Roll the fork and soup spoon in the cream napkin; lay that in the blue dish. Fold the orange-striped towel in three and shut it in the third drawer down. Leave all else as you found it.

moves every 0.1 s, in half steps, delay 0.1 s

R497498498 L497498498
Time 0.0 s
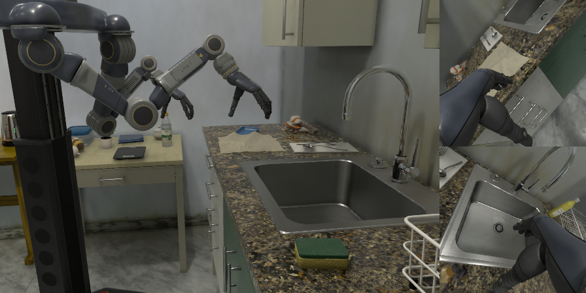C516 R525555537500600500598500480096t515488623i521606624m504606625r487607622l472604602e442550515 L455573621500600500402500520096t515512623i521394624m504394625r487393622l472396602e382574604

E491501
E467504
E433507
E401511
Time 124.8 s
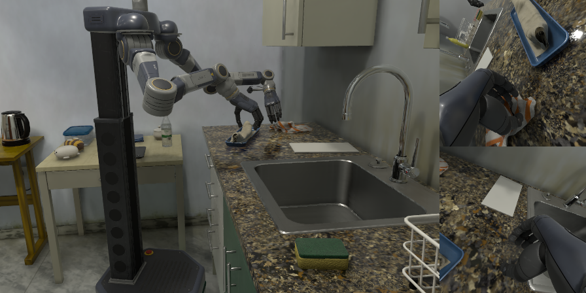C516 R528576594502597526600500491042t515518624i521575625m504576625r487576622l472577609e456538518 L568596702524597491521504598030t514476624i522431626m504431625r487430621l473428610e490547721

L498524502500510502500
L500526502
L500528502
L500524502
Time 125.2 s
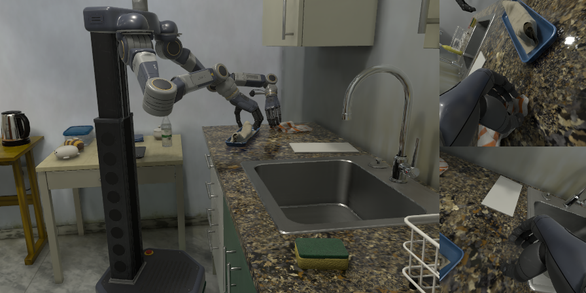C516 R528576594502597526600500491042t515518624i521575625m504576625r487576622l472577609e456538518 L568602703523597490526504597030t515476624i521431625m504431625r487430621l473428610e493545719

L500512500
hold
L498502498
Lt500495500i500504500m500505500r500505500l500504500
hold
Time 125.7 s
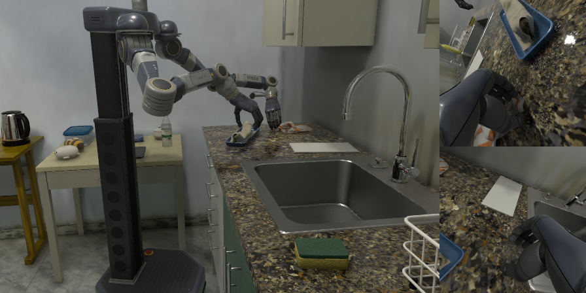C516 R528576594502597526600500491042t515518624i521575625m504576625r487576622l472577609e456538518 L568603703523597490525504597030t515476624i521431625m504431625r487430621l473428610e494545719

Lt500495500i500504500m500505500r500505500l500505500
Lt501495500i500504500m500505500r500505500l500505500
Lt501495500i500504500m500505500r500505500l500505500
Lt501495500i500504500m500505500r500505500l500506500
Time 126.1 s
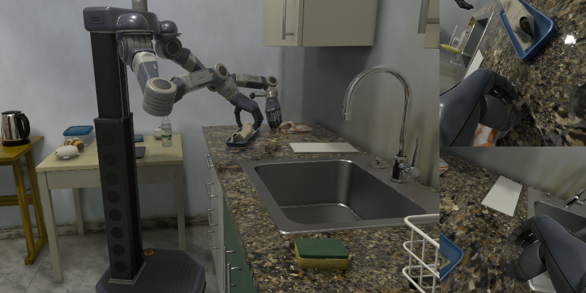C516 R528576594502597526600500491042t515518624i521575625m504576625r487576622l472577609e456538518 L569603703523597490526504597019t514471625i521436625m504438625r487438621l473435610e494545718

Lt500494500i500504500m500505500r500505500l500506500
Lt500494500i500504500m500505500r500505500l500506500
Lt500494500i500504501m500506500r500505500l500506500
Lt501493499i500504500m500506499r500505500l500506500
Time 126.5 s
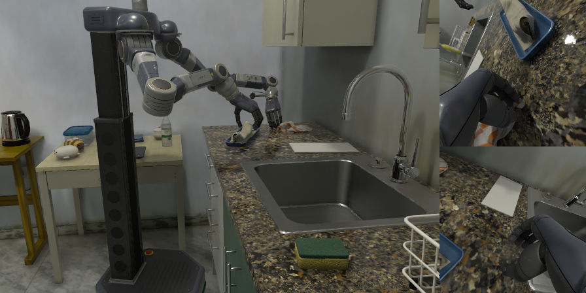C516 R528576594502597526600500491042t515518624i521575625m504576625r487576622l472577609e456538518 L569603703523597490526504597008t514466625i521441625m504443626r487444622l472442610e494545718

Lt501493499i500506500m500506499r500505500l500506499
Lt500493500i500506500m500506500r500505500l500506499
Li500507499m500505500r500505500
Lt500492499i500502499m500505500
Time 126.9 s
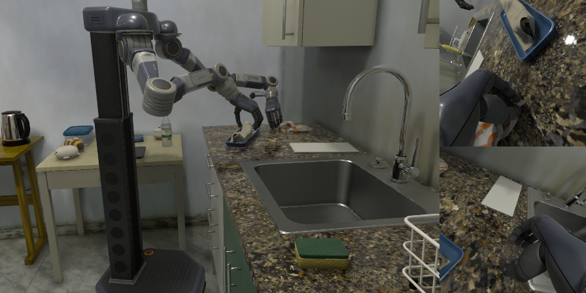C516 R528576594502597526600500491042t515518624i521575625m504576625r487576622l472577609e456538518 L568603703523597490526504597000t514462626i521445627m503449626r487450622l472450609e494545718

Lt501486495i499509497m501504498
Lt503474489i499516494m501507496
Lt505464481i498523490m501509494
Lt505465481m501508495
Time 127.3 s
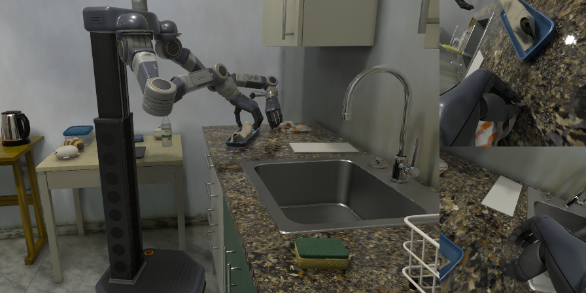C516 R528576594502597526600500491042t515518624i521575625m504576625r487576622l472577609e456538518 L569603703523597490526504597000t514457625i523446627m504453625r487453622l472451609e494545718

hold
hold
L496502501t506470484
L496490501
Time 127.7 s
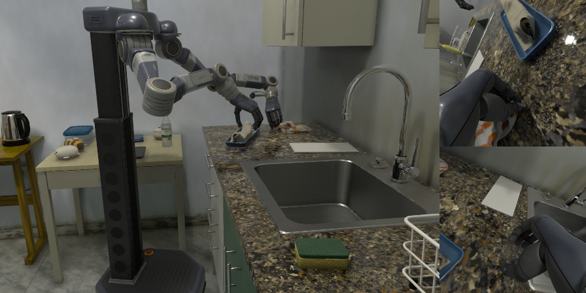C516 R528576594502597526600500491042t515518624i521575625m504576625r487576622l472577609e456538518 L568603703523597490526504597000t513454623i522446627m503453625r487453622l472451609e494545719

L496476501502498502500
L496468499500490500500
L493466495498482500500
L491468494498476502500
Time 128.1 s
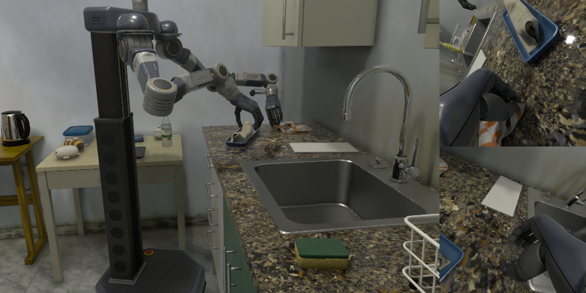C516 R528576594502597526600500491042t515518624i521575625m504576625r487576622l472577609e456538518 L568598703523597491521504598000t513454623i522446627m503453625r487453622l472451609e490547721

L491468494498470502500e468522515
L490468492498468500500
L490468492496468501500
L490468492496468503500
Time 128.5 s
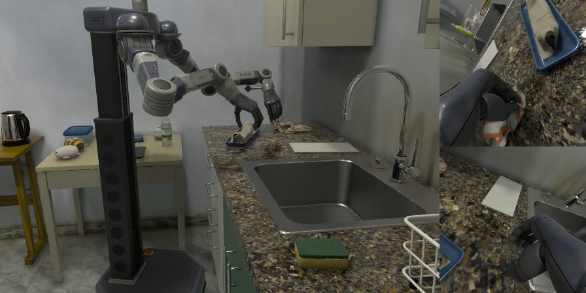C516 R528576594502597526600500491042t515518624i521575625m504576625r487576622l472577609e456538518 L567591702523597495499505600000t513454623i522446627m503453625r487453622l472451609e483553723

L491468494498468502500
L492468493498468502500
L492472493498472502500
L495484495498484500500
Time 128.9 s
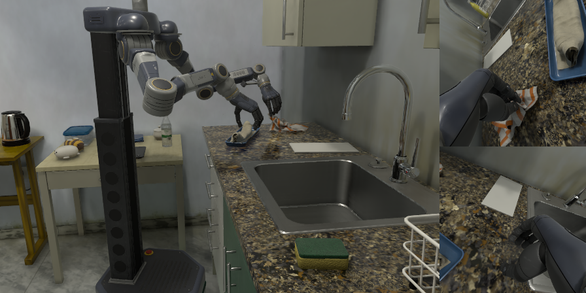C516 R528576594502597526600500491042t515518624i521575625m504576625r487576622l472577609e456538518 L565584700522598499475506597000t513453623i522446627m503453625r487453622l472451609e478557722

hold
hold
hold
R498500500506500499500 L495484497491488496500
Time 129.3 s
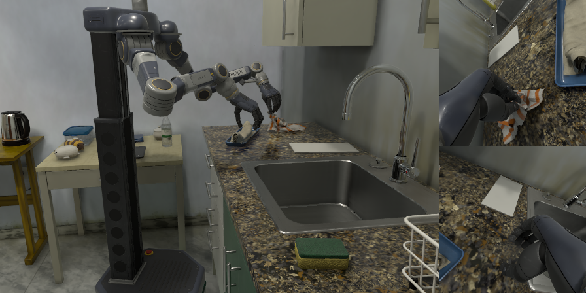C516 R528576594502597526600500491042t515518624i521575625m504576625r487576622l472577609e456538518 L565583700522598499470507595000t513453623i522446627m503453625r487453622l472451609e477558722

R496500501512500498500 L492468491484474491500
R494500499514502499500 L490462490480470490500
R494498499512502500500 L490462490480470492500
R498498500512500498500 L492464489480470492500
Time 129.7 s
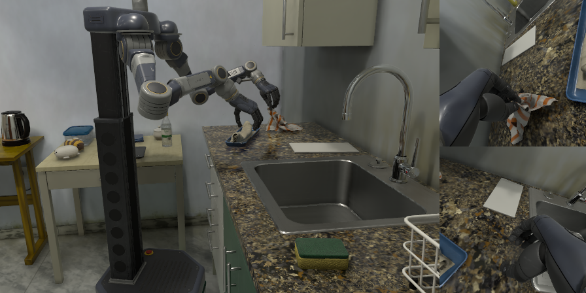C516 R527576594503594534599500490042t515518624i521575625m504576625r487576622l472577609e451541517 L564576698529595491452522585000t513453623i522446627m503453625r487453622l472451609e471564719

R498500500514500497500 L492464489478470490500
R498502500514502499500 L489460488478470490500
R496500501514502499500 L487452484479472488500
R494500501514500497500 L482438481477474486500e471520478
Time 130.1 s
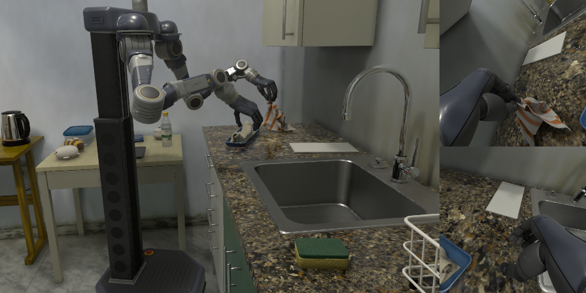C516 R527576595505590544599500489042t515518624i521575625m504576625r487576622l472577609e446544517 L563567695539591484437539567000t513453623i522446627m503453625r487453622l472451609e464570713

R496500501512500498500 L477428476477474486500
R496500501512502500500 L476424472477476486500
R496500501514502499500 L476426472476476485500
R498500500514500497500e480504500 L478426472476476485500
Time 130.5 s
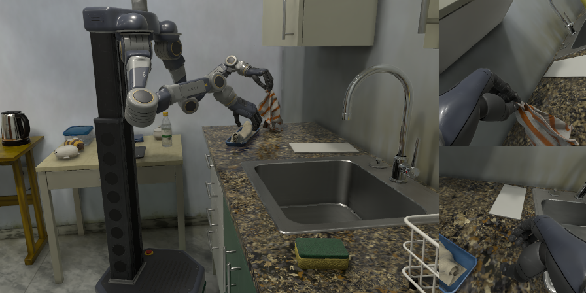C516 R527576595506585553599500489042t515518624i521575625m504576625r487576622l472577609e441546518 L558550689552582477432557546000t513453623i522446627m503453625r487453622l472451609e458574707

R498500500514500497500 L477424470477476486500
R496500501514502497500 L477416468481478490500
R496500503514502499500 L475410468486482493500
R496500503514500499500 L477404466491484494500
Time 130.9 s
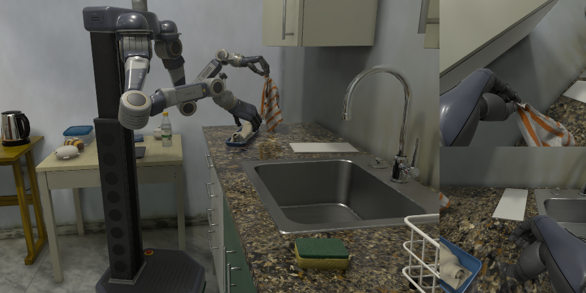C516 R527576596508579561599500488042t515518624i521575625m504576625r487576622l472577609e436548518 L554532682563574475431567526000t513453623i522446627m503453625r487453622l472451609e459574705

R496502503514500499500 L478402464491486496500
R496502501514502497500 L478402464491486498500e584452540
R496500501514502497500 L478400464493488497500e596436539
R496500503514500499500 L480400463493492497500e605420531
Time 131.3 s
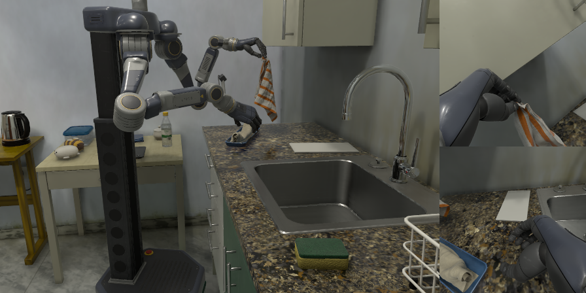C516 R527576597509572569599500487042t515518624i521575625m504576625r487576622l472577609e432549519 L550510674567571478430570515000t513453623i522446627m503453625r487453622l472451609e477564712

R496500503512500500500 L482400465494496499500
R496500501512502498500 L485400466494498501500
R496500501510502498500 L485404466494498501500
R498500500506500499500 L488440480
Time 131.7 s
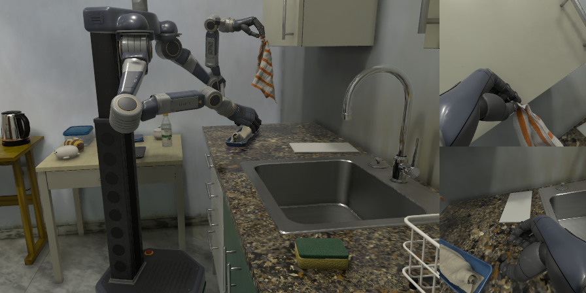C516 R526576597510565575599500486042t515518624i521575625m504576625r487576622l472577609e429550519 L547489667567570477430570510000t513453623i522446627m503453625r487453622l472451609e499541715

L492478493
hold
hold
hold
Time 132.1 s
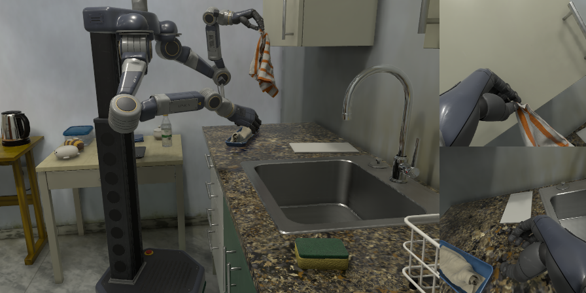C516 R526576597510564576599500487042t515518624i521575625m504576625r487576622l472577609e429550519 L546486666567570477430570510000t513453623i522446627m503453625r487453622l472451609e501538714

R498498500
L498500502
R496498503
L498500502
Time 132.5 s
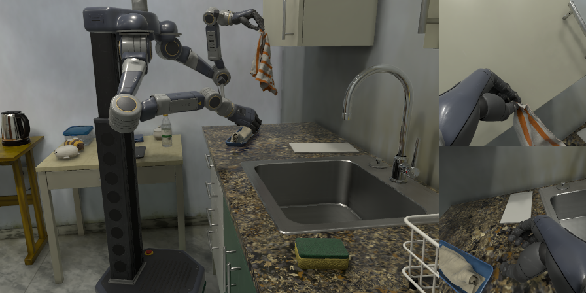C516 R526576597510564576599500487042t515518624i521575625m504576625r487576622l472577609e429550519 L547486666567570477430570510000t513453623i522446627m503453625r487453622l472451609e501539714

hold
hold
hold
hold
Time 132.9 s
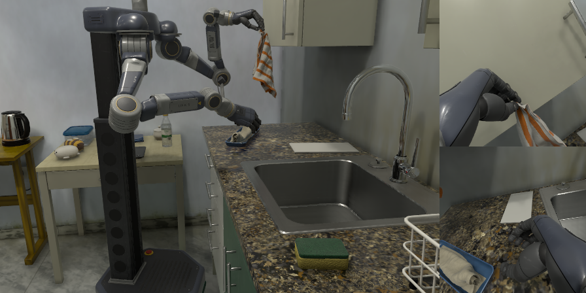C516 R526576598510564576599500487042t515518624i521575625m504576625r487576622l472577609e429550519 L547487666567570477430570510000t513453623i522446627m503453625r487453622l472451609e501539714

hold
hold
hold
hold
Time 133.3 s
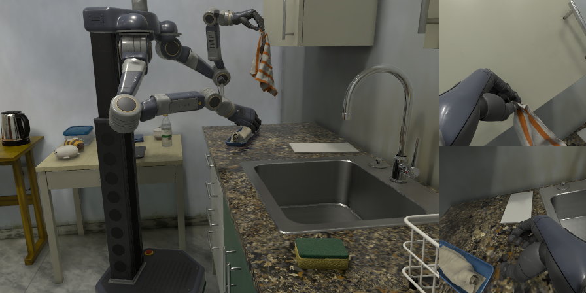C516 R526576598510564576599500487042t515518624i521575625m504576625r487576622l472577609e429550519 L547487666567570477430570510000t513453623i522446627m503453625r487453622l472451609e501539714

hold
hold
hold
hold
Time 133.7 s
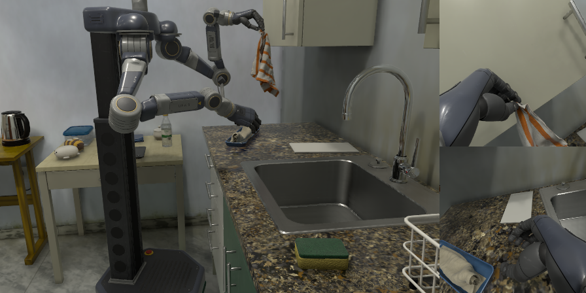C516 R526576598510564576599500487042t515518624i521575625m504576625r487576622l472577609e429550519 L547487666567570477430570510000t513453623i522446627m503453625r487453622l472451609e501539714

hold
hold
hold
hold
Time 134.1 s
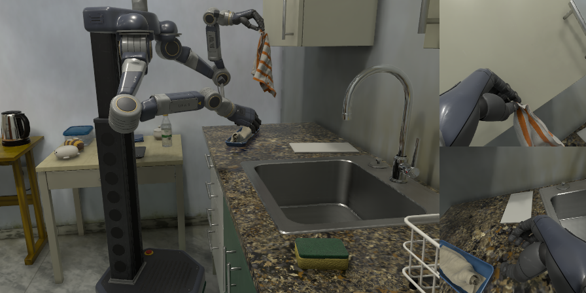C516 R526576598510564576599500487042t515518624i521575625m504576625r487576622l472577609e429550519 L547487666567570477430570510000t513453623i522446627m503453625r487453622l472451609e501539714

hold
hold
hold
hold
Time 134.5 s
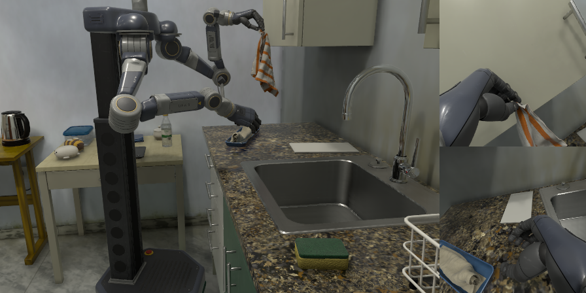C516 R526576598510564576599500487042t515518624i521575625m504576625r487576622l472577609e429550519 L547487666567570477430570510000t513453623i522446627m503453625r487453622l472451609e501539714

hold
hold
hold
hold
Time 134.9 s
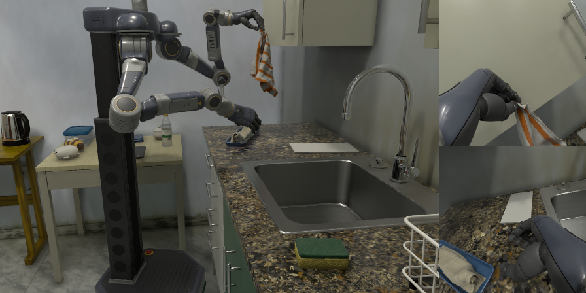C516 R526576598510564576599500487042t515518624i521575625m504576625r487576622l472577609e429550519 L547487666567570477430570510000t513453623i522446627m503453625r487453622l472451609e501539714

hold
hold
hold
hold
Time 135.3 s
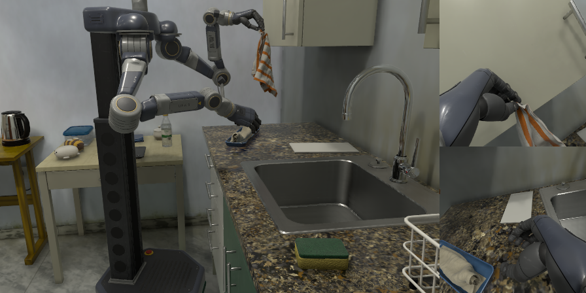C516 R526576598510564576599500487042t515518624i521575625m504576625r487576622l472577609e429550519 L547487666567570477430570510000t513453623i522446627m503453625r487453622l472451609e501539714

hold
hold
hold
hold
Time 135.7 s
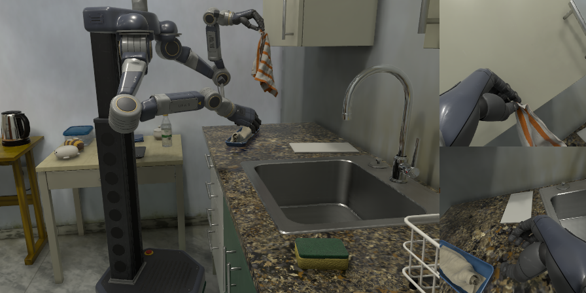C516 R526576598510564576599500487042t515518624i521575625m504576625r487576622l472577609e429550519 L547487666567570477430570510000t513453623i522446627m503453625r487453622l472451609e501539714

hold
hold
hold
hold
B498496501
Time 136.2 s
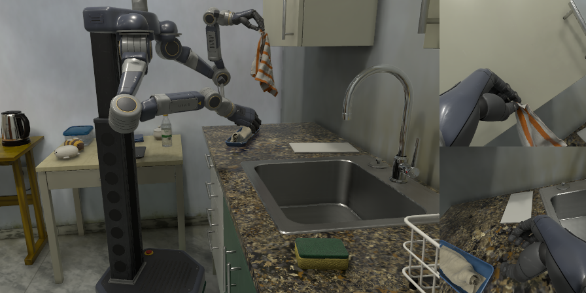C516 R526576598510564576599500487042t515518624i521575625m504576625r487576622l472577609e429550519 L547487666567570477430570510000t513453623i522446627m503453625r487453622l472451609e501539714

B495489504
B491480508
B488472511
B484464513
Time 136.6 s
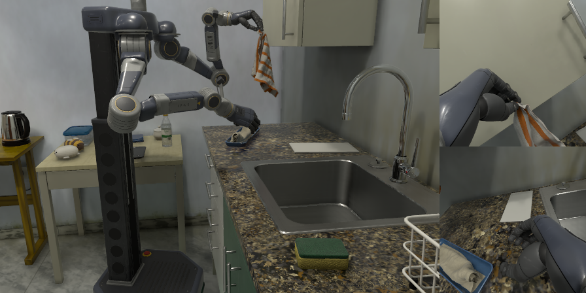C516 R524576595509565576599500488042t515518624i521575625m504576625r487576622l472577609e427550512 L543487664567570478429570508000t513453623i522446627m503453625r487453622l472451609e494539709

B481458516
B479452518
B477447520
B475442522
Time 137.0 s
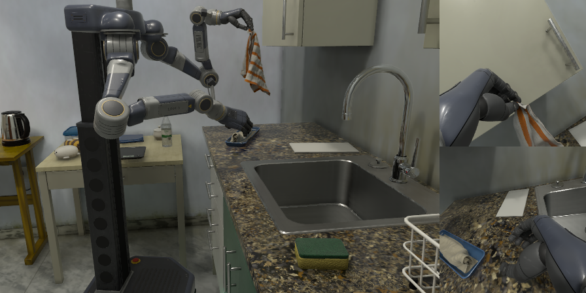C516 R514576581505565576600500493042t515518624i521575625m504576625r487576622l472577609e422550494 L530487651569570481429571505000t513453623i522446627m503453625r487453622l472451609e479539694

B474439523
B474438523
B473437524
B473438524
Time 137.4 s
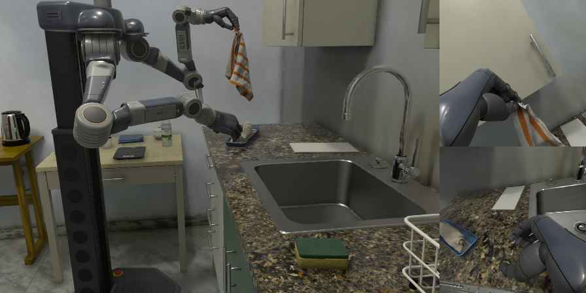C516 R503576563500564576600500500042t515518624i521575625m504576625r487576622l472577609e417550469 L514486634570570486429571500000t513453623i522446627m503453625r487453622l472451609e459539673

B474439523
B475442521
B476446520
B479451519
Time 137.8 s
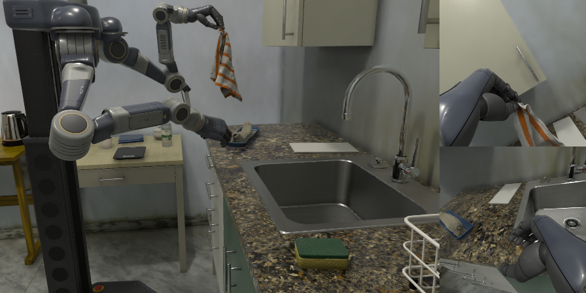C516 R493576544495564576600500507042t515518624i521575625m504576625r487576622l472577609e414550445 L499486615571570491429571495000t513453623i522446627m503453625r487453622l472451609e442539651

B481457517
B484464514
B487471511
B491479508
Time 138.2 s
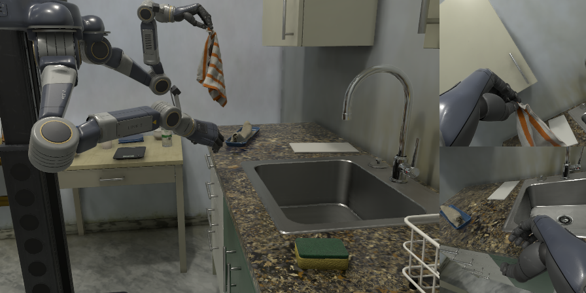C516 R487576531491564576599500512042t515518624i521575625m504576625r487576622l472577609e413550430 L490486602571570495430571492000t513453623i522446627m503453625r487453622l472451609e432539637

B494488505
hold
hold
hold
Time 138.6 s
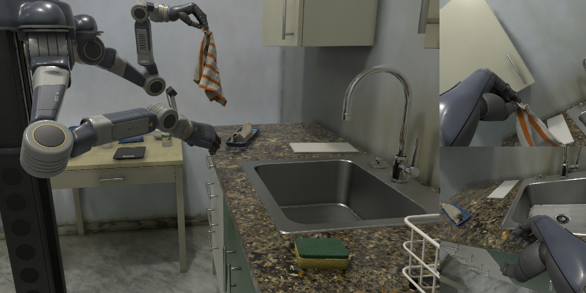C516 R486576528490564576599500513042t515518624i521575625m504576625r487576622l472577609e413551427 L487486599571570496430571491000t513453623i522446627m503453625r487453622l472451609e430539634

hold
hold
hold
R504462498506506500500t500505500i500495500m500496500r500495500l500495500 L509494479500506500500
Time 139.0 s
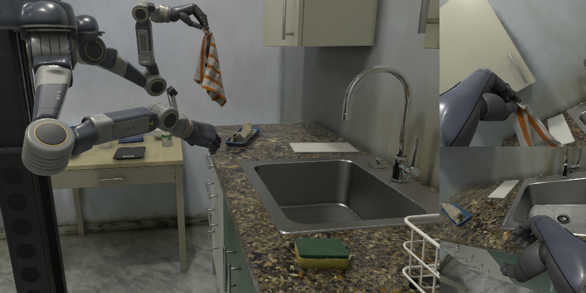C516 R486576529490564576599500513042t515518624i521575625m504576625r487576622l472577609e413550427 L487487600571570495430570491000t513453623i522446627m503453625r487453622l472451609e430539634

R512426503510514499500 L524494463500510500500
R514412505512516499500m500496500 L531494458500512500500
R514412503512516499500t500505499m500499500 L529492456500514500500
R514412503512516499500t500501500m500499500e521506513 L527490456500514498500
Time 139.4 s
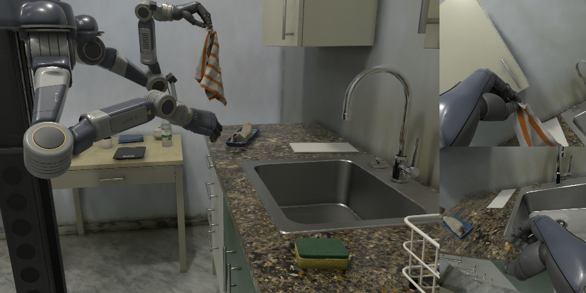C516 R489561529498559581600499504032t515523624i521570625m504571625r487571622l472573609e414553430 L493486592570571490429570496000t513453623i522446627m503453625r487453622l472451609e435537631

R512414503512518499500t500499500e529500512 L527490456500512498500
R512414503512518499500 L527492456500512500500
R512414503512516499500t500499500 L527492456500514500500
R514414503512516499500 L529490456500514498500
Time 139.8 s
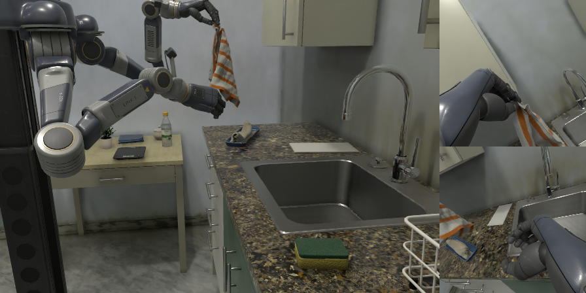C516 R493542530509551585600498490032t515523624i521570625m504571625r487571622l472573609e421553433 L499484582569571483429570504000t513453623i522446627m503453625r487453622l472451609e439535626

R514414503512516499500e554478509 L529490458500514498500
R512412505512516499500e560468508 L527492456498514500500
R512412505512516499500e561464512 L527492456498514500500
R512414503512516499500e559460514 L529492458500512498500
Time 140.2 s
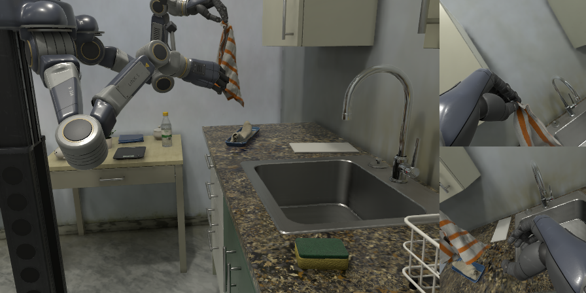C516 R497523530520544588598499478032t515523624i521570625m504571625r487571622l472573609e434547435 L506482572567571476430570511000t513453623i522446627m503453625r487453622l472451609e443533622

R512420503512516499500e555458513 L527492460500512498500
R506450504508510498500 L514494475
R500482502
hold
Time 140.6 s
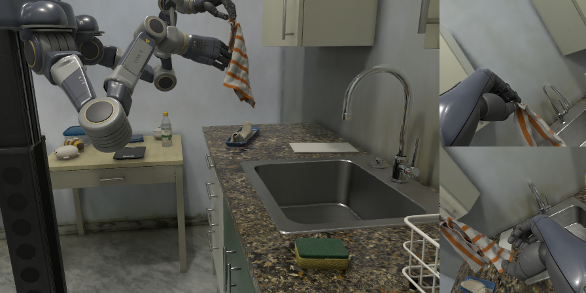C516 R499509531528537588595500469032t515523624i521570625m504571625r487571622l472573609e441541437 L511481565565570472431571516000t513453623i522446627m503453625r487453622l472451609e445532619

hold
hold
hold
R500502502
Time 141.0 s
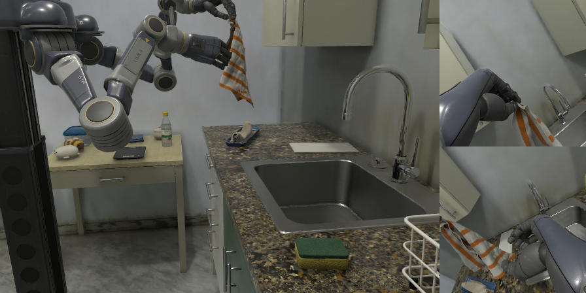C516 R499509531528537588595500469032t515523624i521570625m504571625r487571622l472573609e441541437 L511481565566570471431571516000t513453623i522446627m503453625r487453622l472451609e444532619

hold
hold
L496498500
hold
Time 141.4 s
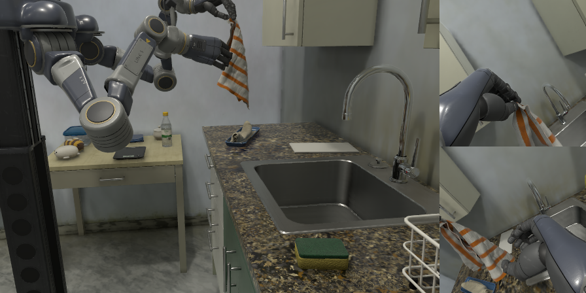C516 R500509531528537588595500469032t515523624i521570625m504571625r487571622l472573609e441541437 L511481565565570471431571515000t513453623i522446627m503453625r487453622l472451609e444532619

hold
hold
hold
hold
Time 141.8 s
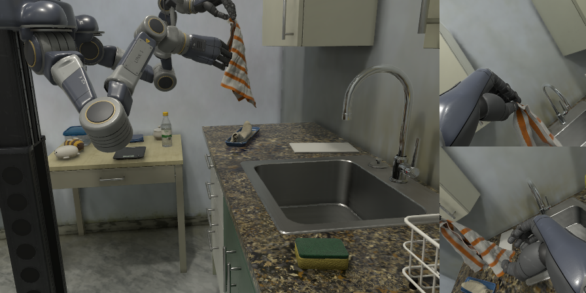C516 R499509531528537588595500470032t515523624i521570625m504571625r487571622l472573609e441541437 L511481565565570471431571516000t513453623i522446627m503453625r487453622l472451609e445532619

hold
hold
hold
hold
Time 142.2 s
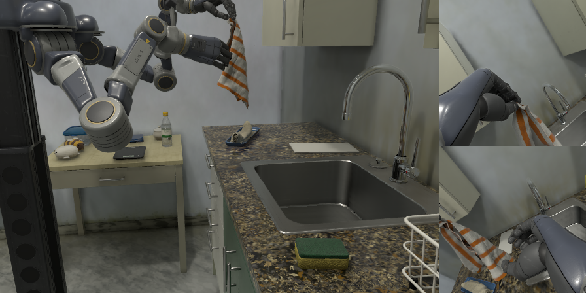C516 R499509531528537588595500470032t515523624i521570625m504571625r487571622l472573609e441541437 L511481565565570471431571516000t513453623i522446627m503453625r487453622l472451609e445532619

hold
hold
hold
hold
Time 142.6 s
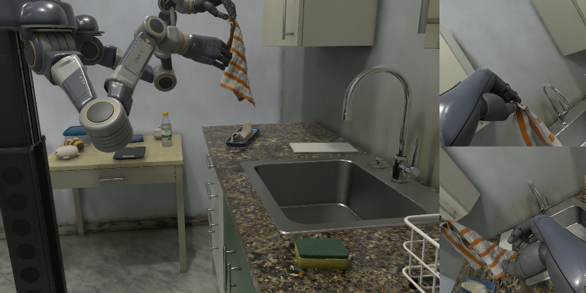C516 R500509531528537588595500470032t515523624i521570625m504571625r487571622l472573609e441541437 L511481565565570471431571516000t513453623i522446627m503453625r487453622l472451609e445532619

hold
hold
hold
hold
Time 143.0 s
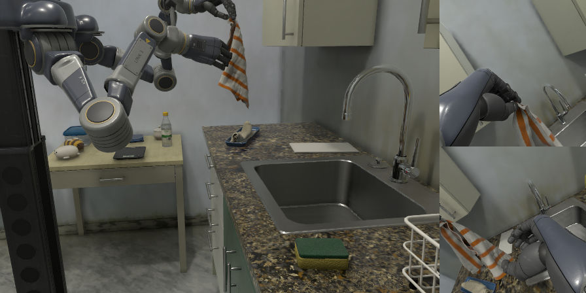C516 R500509531528537588595500470032t515523624i521570625m504571625r487571622l472573609e441541437 L511481565565570471431571516000t513453623i522446627m503453625r487453622l472451609e445532619

hold
hold
hold
hold
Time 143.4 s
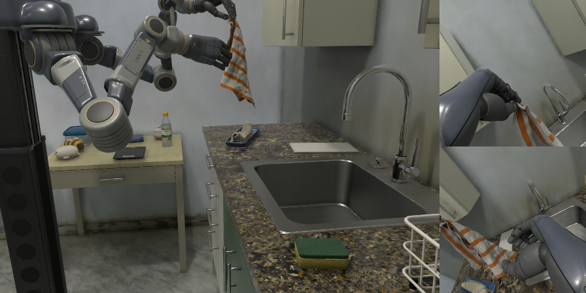C516 R500509531528537588595500470032t515523624i521570625m504571625r487571622l472573609e441541437 L511481565565570471431571516000t513453623i522446627m503453625r487453622l472451609e445532619

hold
hold
hold
hold
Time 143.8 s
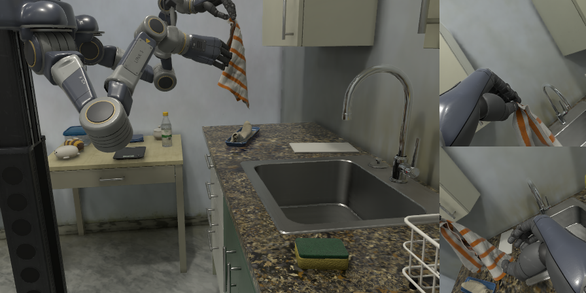C516 R500509531528537588595500470032t515523624i521570625m504571625r487571622l472573609e441541437 L511481565565570471431571516000t513453623i522446627m503453625r487453622l472451609e445532619

hold
hold
hold
hold
